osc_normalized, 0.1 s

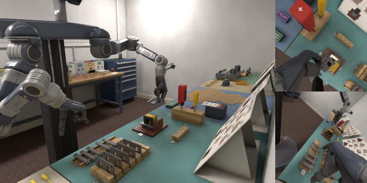R 332 -171 164, 0 4 -100, 0 100 4, 71, tips 15 -12 123, 15 105 124, 6 44 74, -10 40 66, -21 39 59. L 383 355 165, -8 -81 -58, -30 -54 79, 0, tips 20 -62 114, 21 -76 127, 3 -72 125, -9 -33 67, -20 -34 62. Base. Camera 934 -541 479, -59 77 -25, 79 61 -2

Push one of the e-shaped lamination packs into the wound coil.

[-0.001, 0.002, 0.000, 0.000, 0.000, 0.000, -0.48, 0.000, 0.000, 0.000, 0.000, 0.000, 0.000, 0.000, 0.000, 0.000, 0.000, 0.000, 0.000, 0.000, 0.000, 0.000, -0.008, 0.016, -0.093, -0.011, 0.009, 0.049, 1.00, 0.000, 0.000, 0.000, 0.000, 0.000, 0.000, 0.000, 0.000, 0.000, 0.000, 0.000, 0.000, 0.000, 0.000, 0.000, 0.000, 0.000, 0.000]
